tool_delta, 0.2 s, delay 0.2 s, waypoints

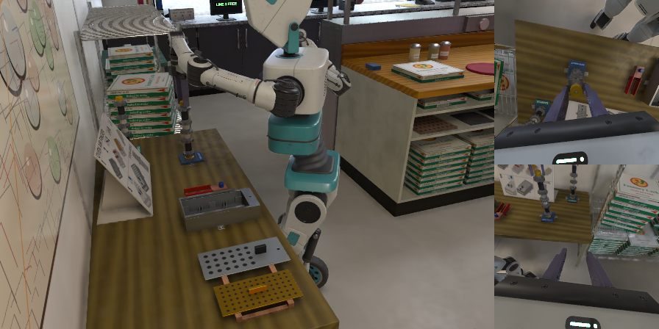R 65 533 1957, -69 71 -16, -22 0 98, 50. L -286 545 1642, 0 100 0, 58 0 -82, 42. Base. Camera 818, -1 46 89, 100 3 0

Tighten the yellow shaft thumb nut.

R500500500500500500500 L500500500501500398500
